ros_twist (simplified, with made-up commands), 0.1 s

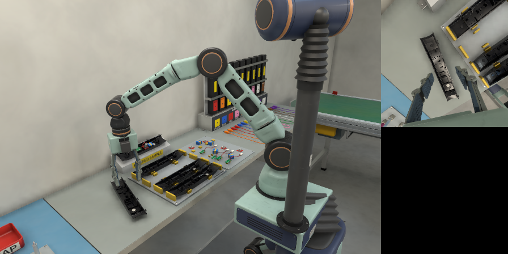R 490 296 890, 0 0 -100, -39 -92 0, 68. Base. Camera -306 800 1448, 63 -68 -37, -74 -67 -3

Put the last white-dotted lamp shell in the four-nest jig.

twist: {linear: {x: -0.015, y: 0.043, z: -0.083}, angular: {x: -0.01, y: -0.01, z: 0.23}}
gripper: {position: 0.068}
cmd_vel: {linear: {x: 0.000, y: 0.000}, angular: {z: 0.00}}
